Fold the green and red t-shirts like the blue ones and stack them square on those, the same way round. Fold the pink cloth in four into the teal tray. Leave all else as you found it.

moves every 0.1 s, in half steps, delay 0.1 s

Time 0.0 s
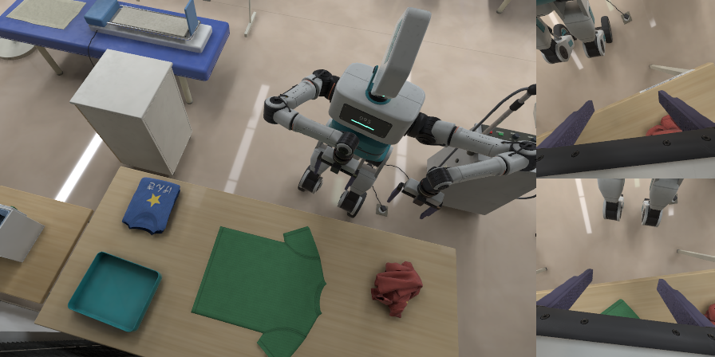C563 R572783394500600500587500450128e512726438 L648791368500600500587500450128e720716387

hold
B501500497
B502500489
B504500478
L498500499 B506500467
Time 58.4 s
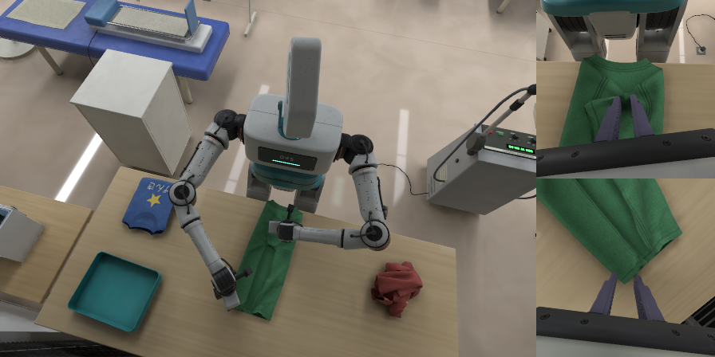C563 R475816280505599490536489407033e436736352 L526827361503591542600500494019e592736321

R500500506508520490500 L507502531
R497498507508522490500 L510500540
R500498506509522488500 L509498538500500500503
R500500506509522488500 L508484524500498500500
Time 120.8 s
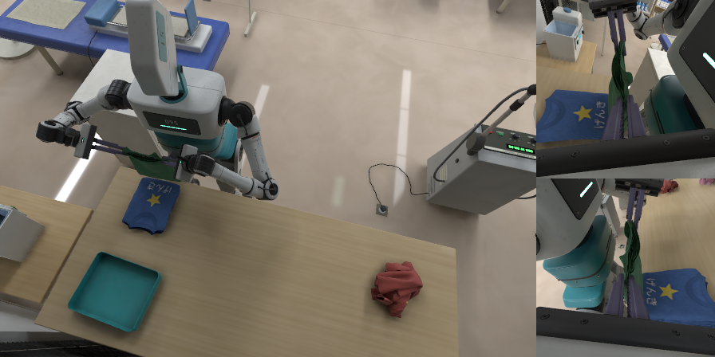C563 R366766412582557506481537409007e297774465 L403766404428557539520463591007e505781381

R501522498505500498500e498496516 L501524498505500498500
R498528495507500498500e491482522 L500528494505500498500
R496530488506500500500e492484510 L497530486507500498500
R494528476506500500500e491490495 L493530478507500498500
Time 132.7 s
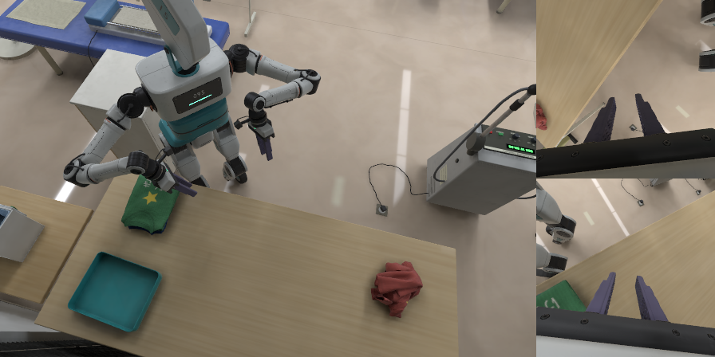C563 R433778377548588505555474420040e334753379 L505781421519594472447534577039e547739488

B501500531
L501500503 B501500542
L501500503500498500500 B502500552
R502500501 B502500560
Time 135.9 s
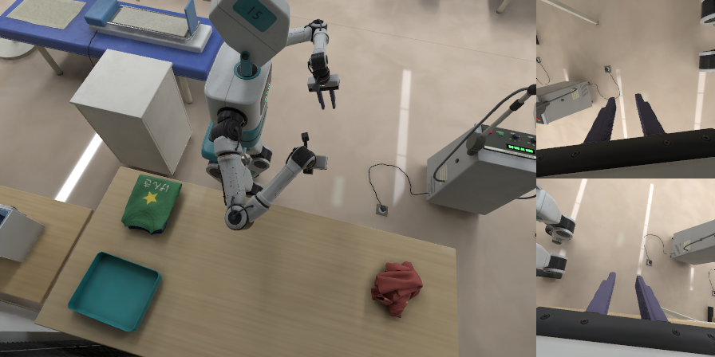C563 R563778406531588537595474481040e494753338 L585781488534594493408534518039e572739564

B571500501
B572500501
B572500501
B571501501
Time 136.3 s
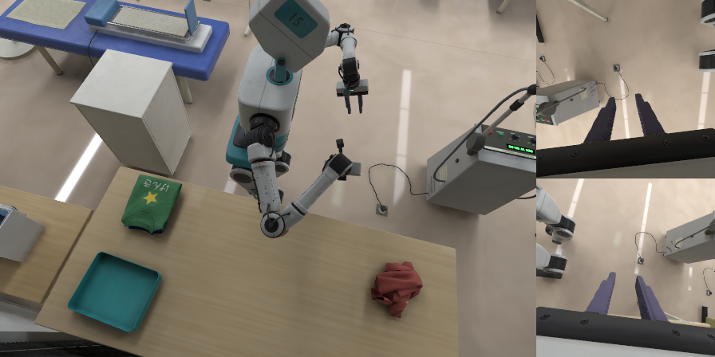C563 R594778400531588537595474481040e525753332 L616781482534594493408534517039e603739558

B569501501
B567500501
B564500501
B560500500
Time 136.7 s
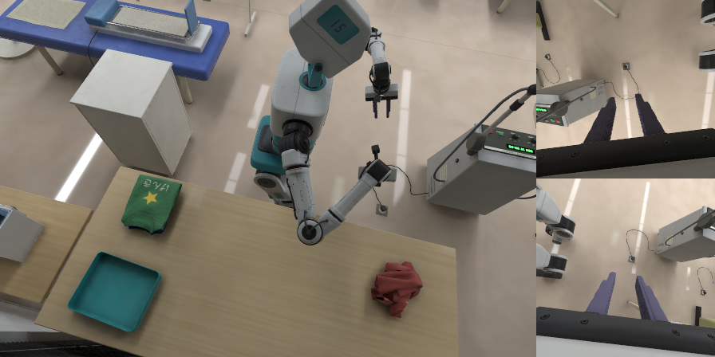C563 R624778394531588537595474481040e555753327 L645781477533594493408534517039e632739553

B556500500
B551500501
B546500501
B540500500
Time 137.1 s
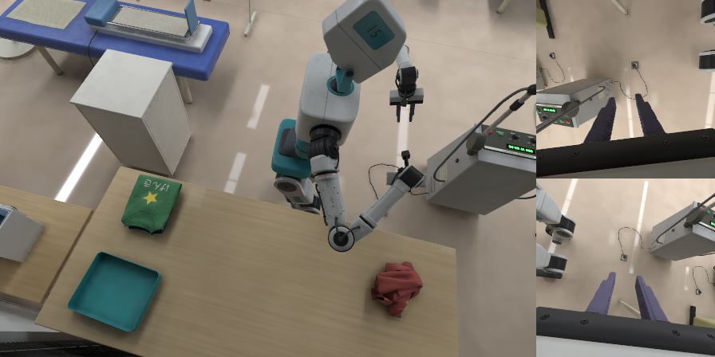C563 R648778390531588537595475482040e577753323 L669782473533594493408534517039e654739549

B534500500
B528500500
B522500501
B514500500
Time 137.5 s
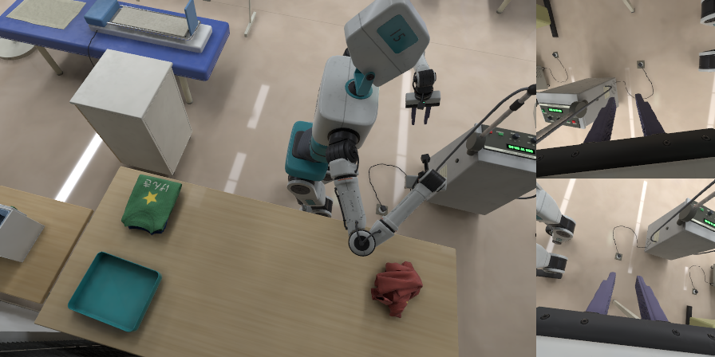C563 R662778387531588537595475482040e590753320 L683782470533594493408534517039e667739546

B507500500
B502500498
B500500494
B500500487
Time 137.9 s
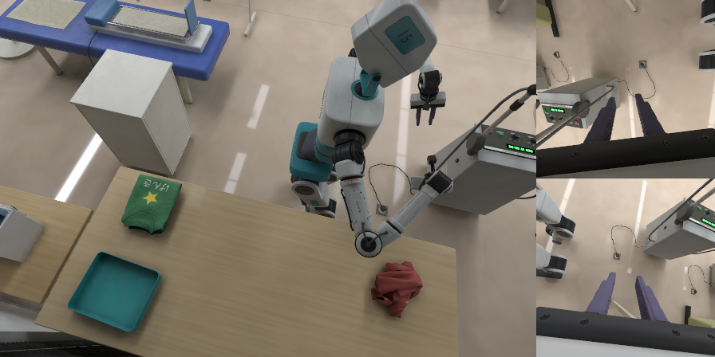C563 R664778387531588537595474481040e591753320 L685781469533594493408534517039e669739545

B501500480
L501500498500502500500 B502500474
B503500467
R498500499 B504500461
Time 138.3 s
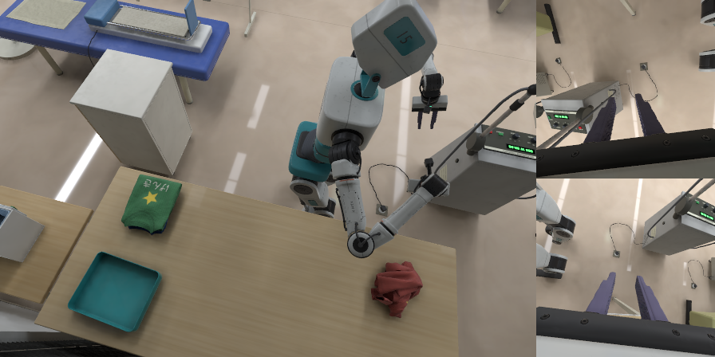C563 R659778380534588534593474474040e581753319 L687781460533594490410534526039e676739538

B504500456
B503500450
L498500499 B503499445
B504499440
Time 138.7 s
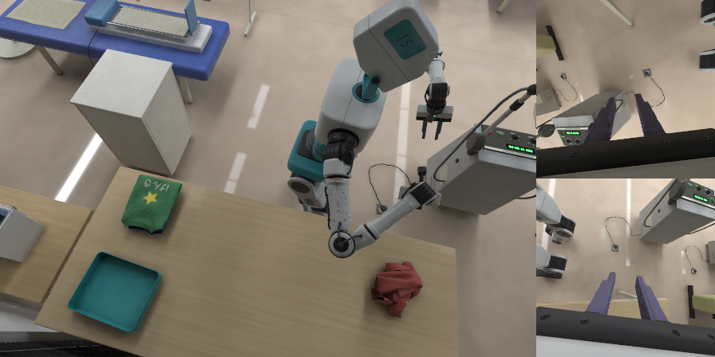C563 R650778369538588530589474462040e561753319 L688782446531594486414534537039e689739521

B505500436
L501500498 B505500431
R500500500 B505500428
B505500425
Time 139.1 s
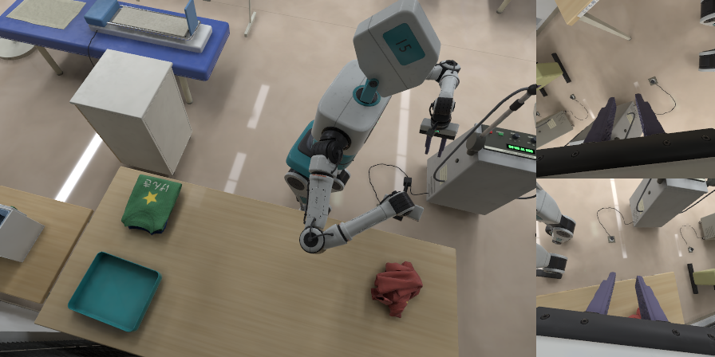C563 R633778355543588522579474445040e536753324 L686782422528594480423534553039e702739496

R498500499 B505500422
B506499419
B506499417
B506499417
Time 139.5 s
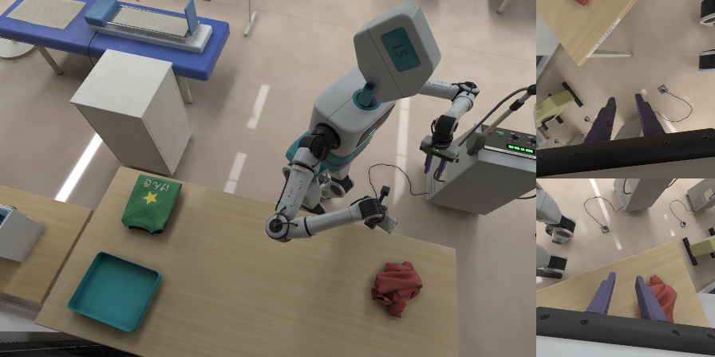C563 R610778344547588511564474428040e507753337 L677781396522594474438534570039e711739463

B506500416
B506500416
B506500416
B505499417
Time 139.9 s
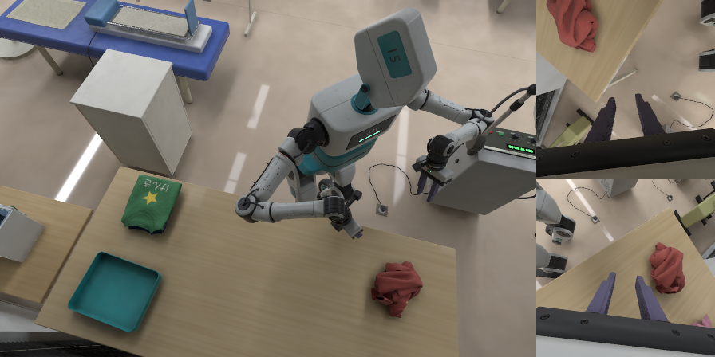C563 R583778338548587498543474414040e482753358 L661781371515594469458534584039e711739427

B505499418
B506500420
B506500422
B505500425
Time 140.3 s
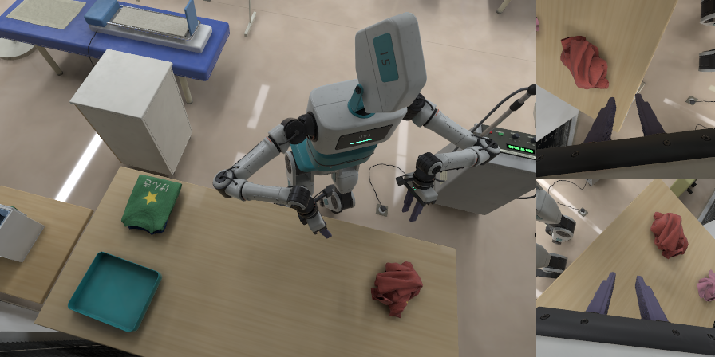C563 R553778339546587485518474405040e464753383 L637782350506594467482534592039e702739394

B505499429
B505499433
B504500436
B504500441
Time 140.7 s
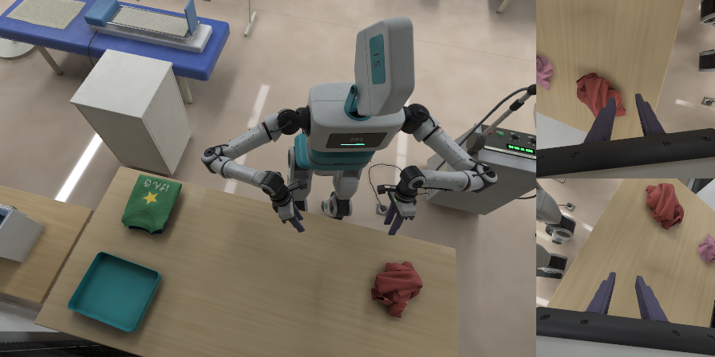C563 R534778345543587477500474403040e453753407 L619781340500594466500534594039e689739368

B504500446
R501500498 B503500451
B503500457
L502500501 B503500463
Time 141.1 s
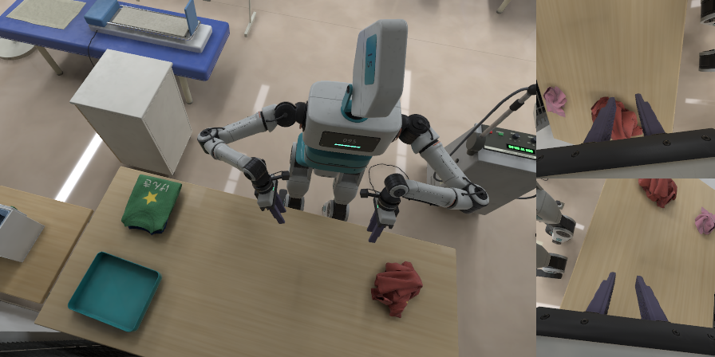C563 R518778352538588470485474405040e449753425 L601782334494594466515534593039e676739352

B502500469
B501500475
R502500501 B501500482
L502500501 B501500488
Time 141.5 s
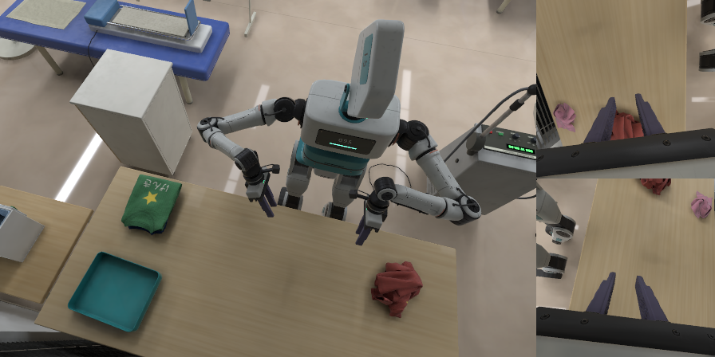C563 R510778358535588467476474406040e448753435 L592781332491594467523534591039e668739344

hold
hold
hold
hold
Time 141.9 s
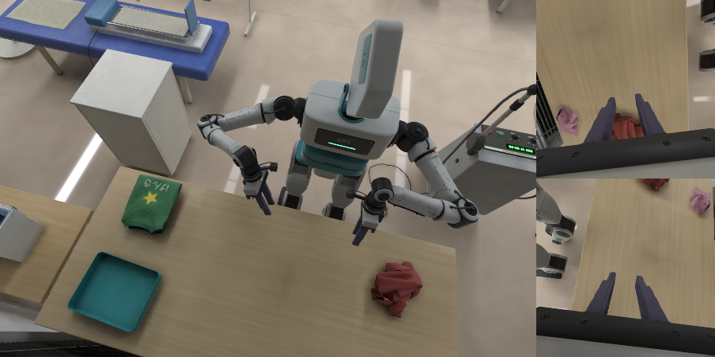C563 R509778359535588467475474407040e447753436 L590782332491594467524534591039e668739343

hold
L507510492498498495500e498490499
L517524483494494487500e497478497
L529536475491490479500e491468495
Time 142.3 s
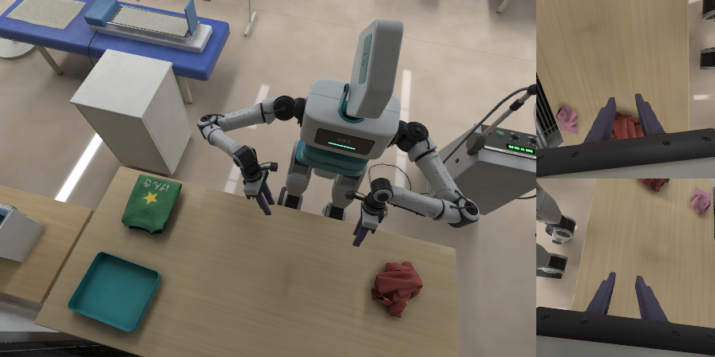C563 R509778359535588467475474407040e447753436 L592784330496594465524535591039e668737343

L536544467490488475500e482466491
L540548464489486472500e476466491
L540550464487486472500e466468489
L540546464487486472500e464472488
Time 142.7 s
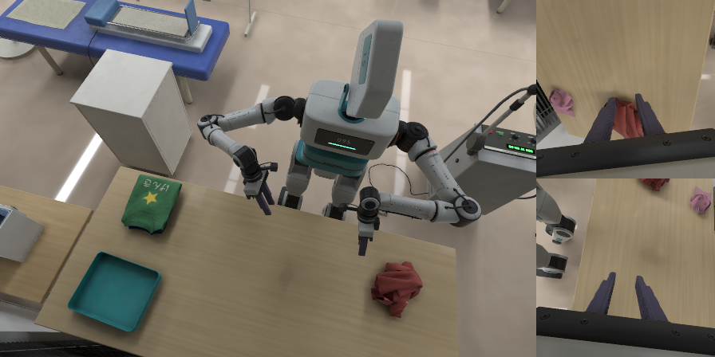C563 R509778359535588467475474407040e447753436 L600794323518589458522538590039e662730341

L540546464489486472500e459484489
L539548466489488474500e457488490
L536544467489488474500e452498490
L530534473489490479500e462508492
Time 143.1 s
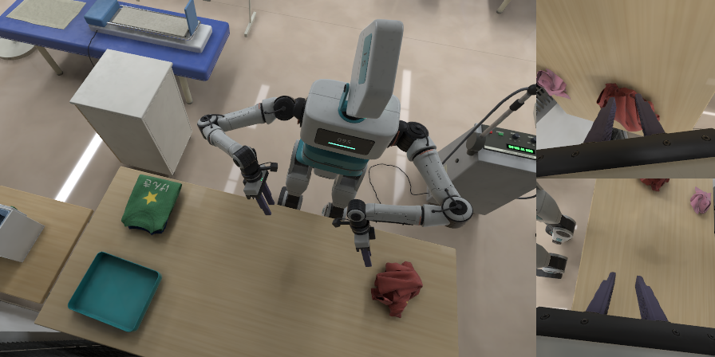C563 R509778359535588467475474407040e447753436 L609804315540579454521541589039e652727339

L522526481493492484500
L512512492497496492500
L503504497
hold
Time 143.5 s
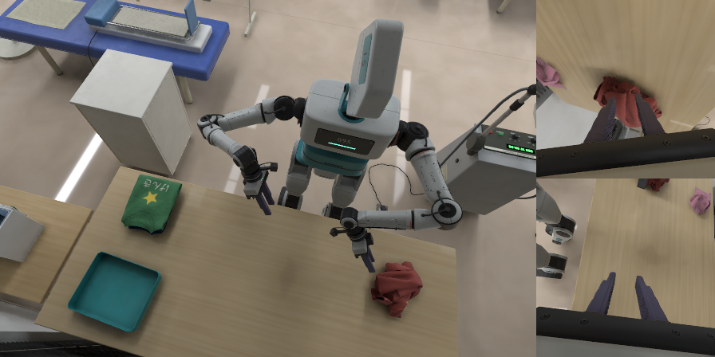C563 R509778359535588467475474407040e447753436 L612808312548574453521543588039e649729338

hold
L509510493500500500497
L518524486
L526536478
L528540472500500500494
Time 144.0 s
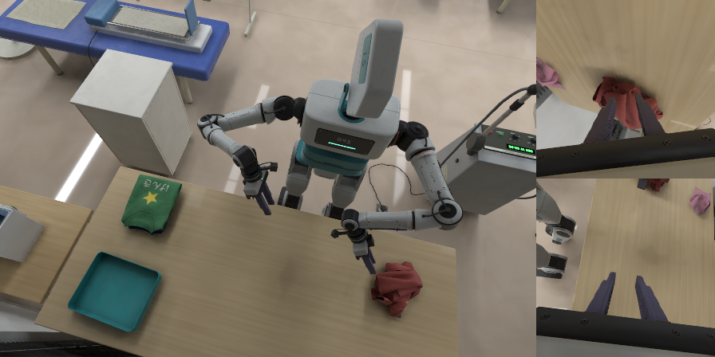C563 R509778359535588467475474407040e447753436 L614812310548574453521542588036e651731338

L527538474
L525532480
L517526483
L514524486
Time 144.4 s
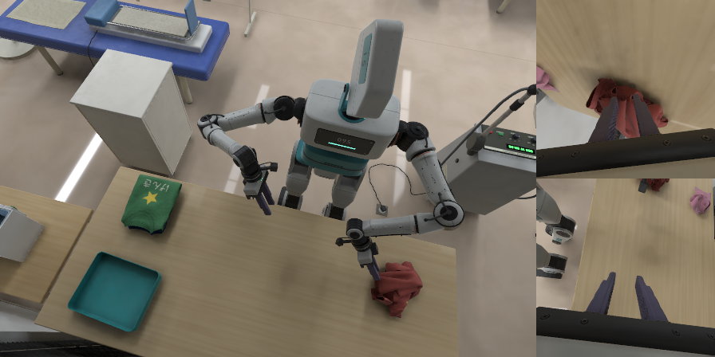C563 R509778359535588467475474407040e447753436 L620819305548574453521542588031e654734339

L511516489
L507508494
L503504497
hold
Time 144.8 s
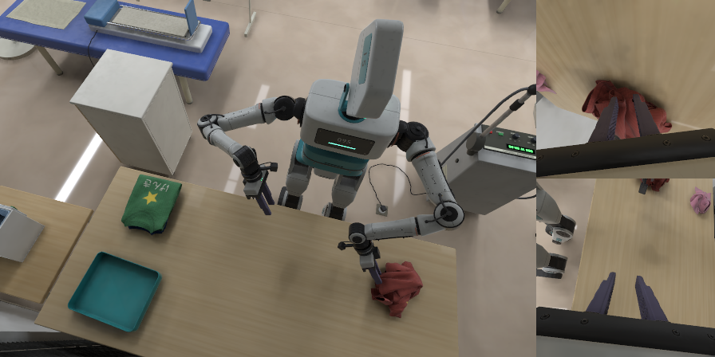C563 R509778359535588467475474407040e447753436 L622822303548574453521542588031e655735339

hold
L500498500500500500490
L500498500500500500490
L498500499500500500490
hold
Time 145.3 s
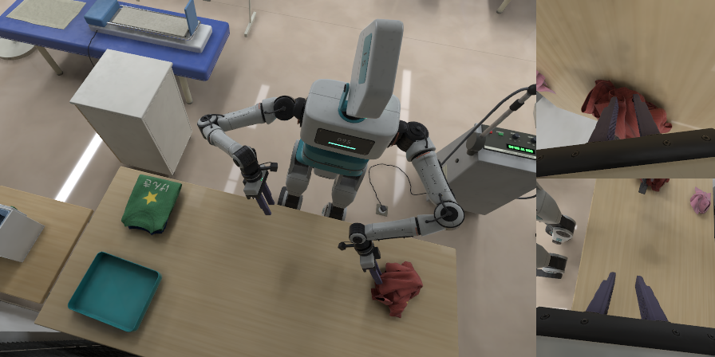C563 R509778359535588467475474407040e447753436 L622822303548574453521542588031e655735339

hold
hold
L502500501500500500493
hold
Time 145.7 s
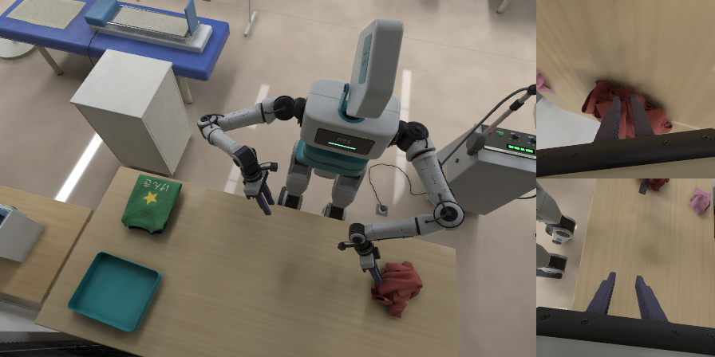C563 R509778359535588467475474407040e447753436 L622822303548574453521542588014e655735339

L500500500
hold
L500500500500500500494
hold
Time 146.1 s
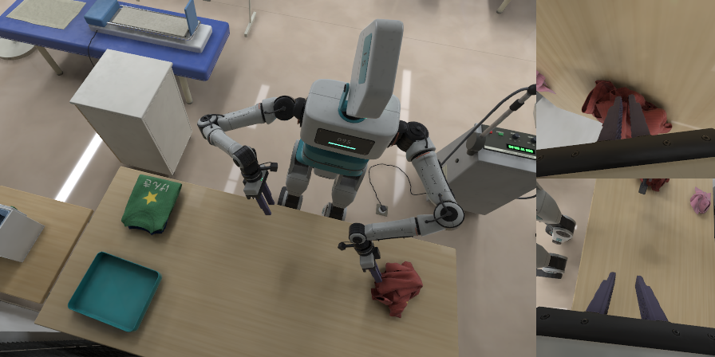C563 R509778359535588467475474407040e447753436 L622822303548574453521542588005e655735339

L500500500500500500495
hold
hold
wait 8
L502492501502502505500
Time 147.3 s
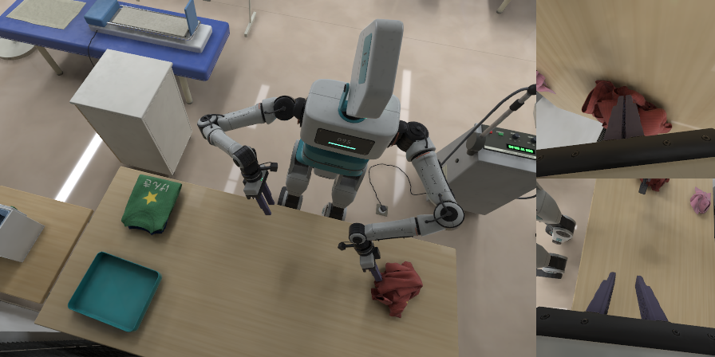C563 R509778359535588467475474407040e447753436 L622822303548574453521542588003e655735339

L504480501505506510500
L506468500506508517500
L508462501509508521500
L506456500509510521500
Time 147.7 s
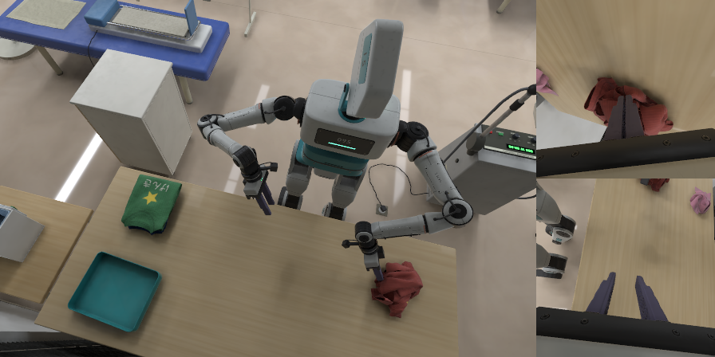C563 R509778359535588467475474407040e447753436 L623817303538580454521541589003e667730343

L506450500508510523500
L506448502508510523500
L506446502508512523500
L506444502508512523500
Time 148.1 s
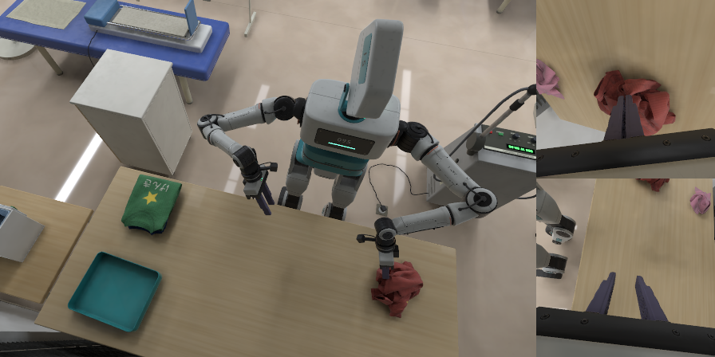C563 R509778359535588467475474407040e447753436 L624806303520588457521539590003e682725351

L506440502510510525500
L506438500509510527500
L508434501509512527500
L508430501508512529500
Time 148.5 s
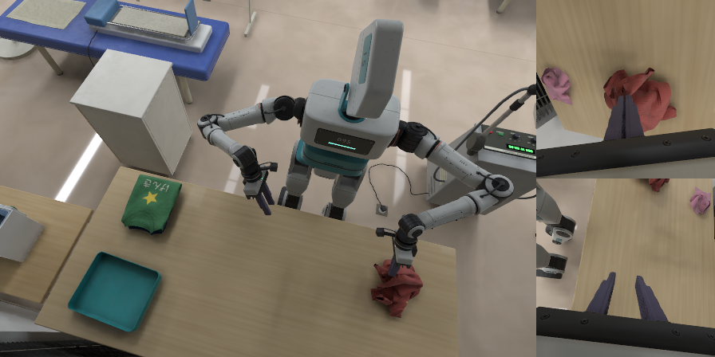C563 R509778359535588467475474407040e447753436 L626793304499592462522537590003e695723363

L508426501508512529500
L508424501510512530500
L508422501510512530500
L506420502508512529500
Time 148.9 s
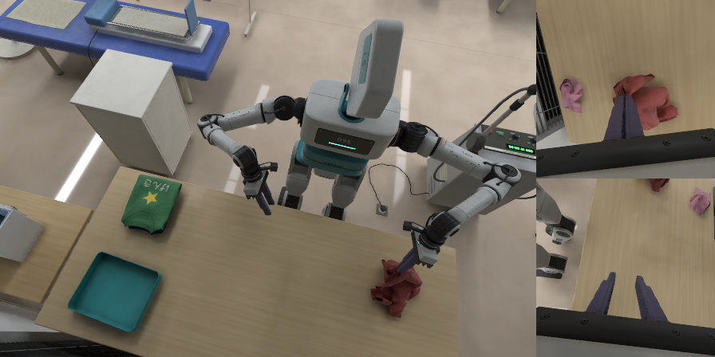C563 R509778359535588467475474407040e447753436 L628777304475592469522536591003e703724372

L503418503508512529500
L502418505509512527500e506488513
L500416504509512527500
L496414505506512528500
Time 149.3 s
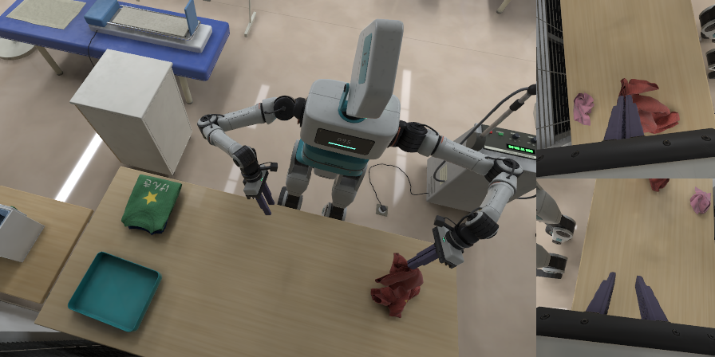C563 R509778359535588467475474407040e447753436 L628758305454586478522535591003e705723376

L493414508506512530500
L489412511502512529500
L485408511501512526500
L480404514501512526500
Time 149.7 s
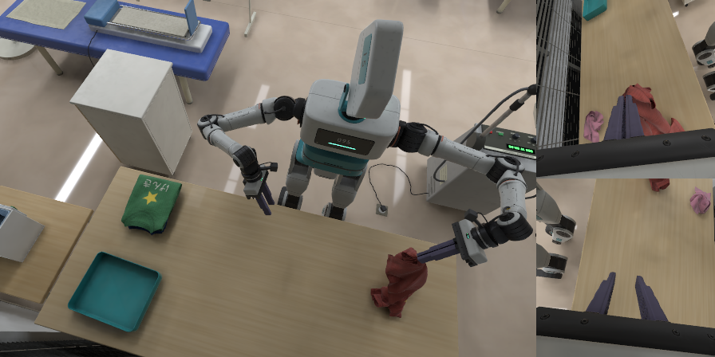C563 R509778359535588467475474407040e447753436 L627739307434574485522537590003e704721375

L475404514500512528500
L475404516499512530500
L472406517499512530500e492484493
L469410518498512527500
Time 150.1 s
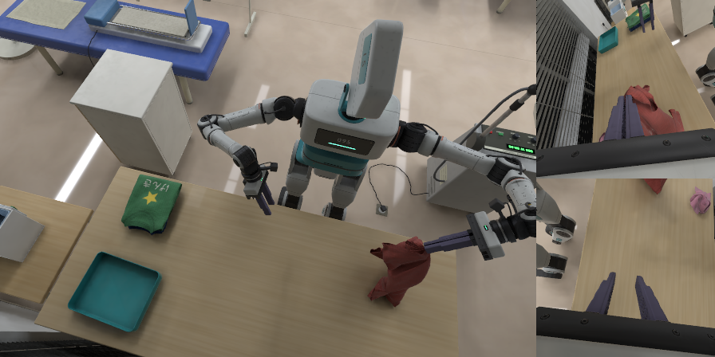C563 R509778359535588467475474407040e447753436 L621715311418557493522543588003e702718373

L468414518498512527500
L466422517499510525500
L461430517498510521500
L454438519496508516500
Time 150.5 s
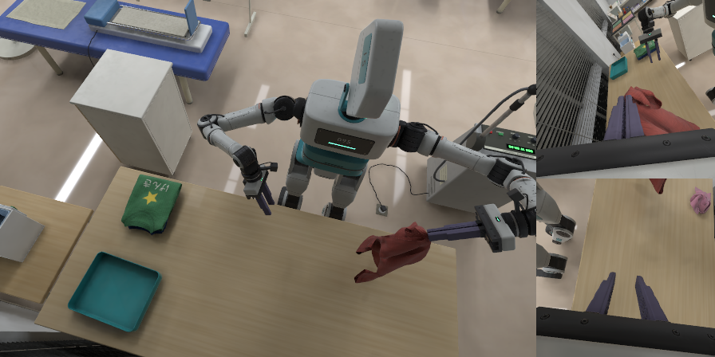C563 R509778359535588467475474407040e447753436 L614700314410543499521547586003e699716369

L445440520495506513500
L436444522495506513500
L427446523493506512500e480478486
L420452523493506512500e478478485
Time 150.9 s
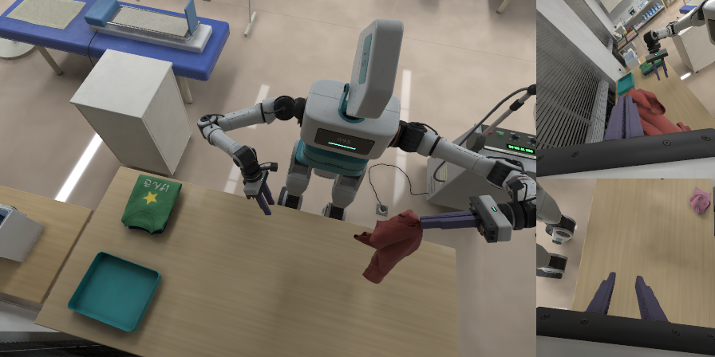C563 R509778359535588467475474407040e447753436 L602687318406534502521552583003e695712366

L420456525495506513500e477482482
L432466521496504511500
L451478516497502507500
L475488510499502504500
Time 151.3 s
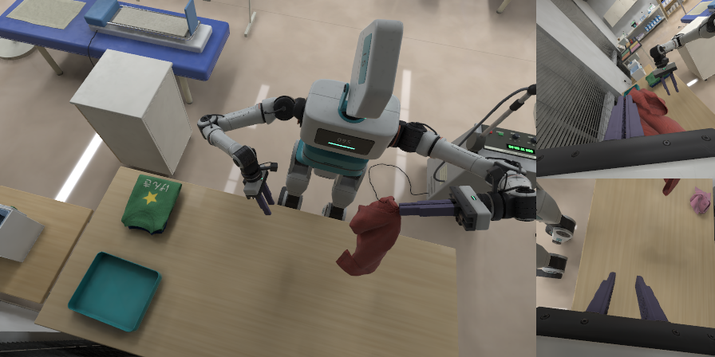C563 R509778359535588467475474407040e447753436 L586679323404527505520557580003e690708362

L492496503
hold
hold
hold
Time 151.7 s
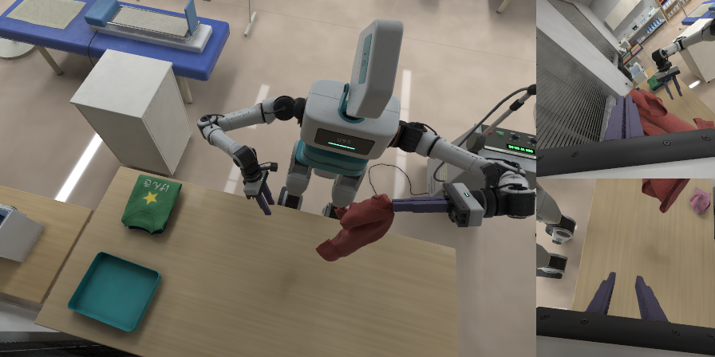C563 R509778359535588467475474407040e447753436 L584678324403526505520557580003e690708362

hold
hold
hold
hold
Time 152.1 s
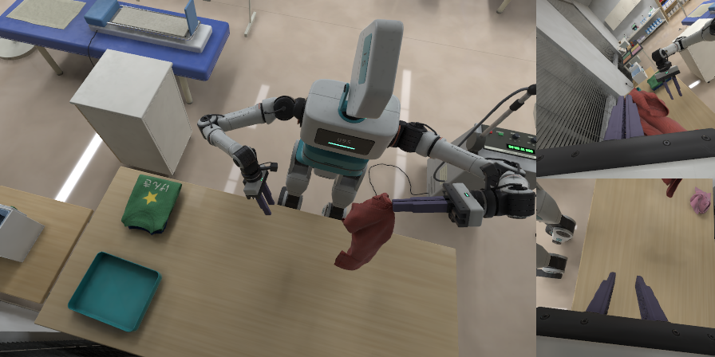C563 R509778359535588467475474407040e447753436 L584678324404526505520557580003e690708362

hold
hold
hold
hold
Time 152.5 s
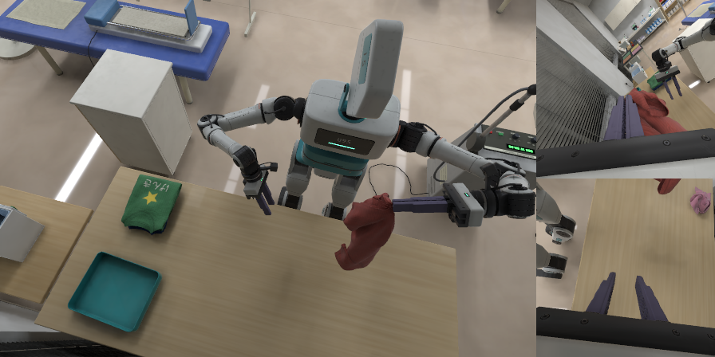C563 R509778359535588467475474407040e447753436 L584678324404526505520557580003e690708362

hold
hold
hold
hold
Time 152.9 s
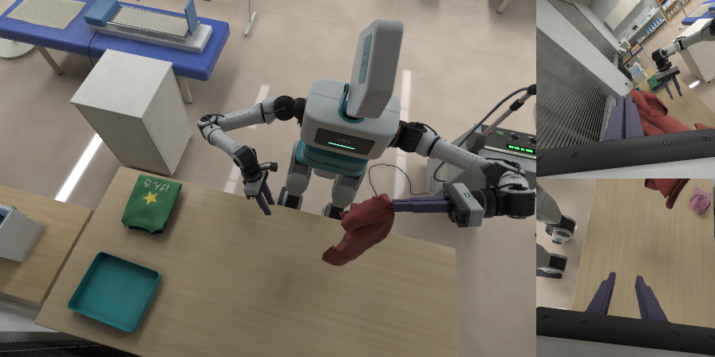C563 R509778359535588467475474407040e447753436 L584678324404526505520557580003e690708362

hold
hold
hold
hold
